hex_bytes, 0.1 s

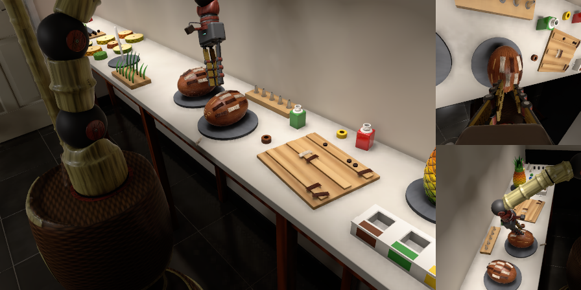R -55 495 1139, 4 88 -47, 60 -39 -70, 24. Base. Camera 1510, -6 55 83, 99 11 0

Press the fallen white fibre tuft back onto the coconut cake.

71383A85D86F878768CD7800800800
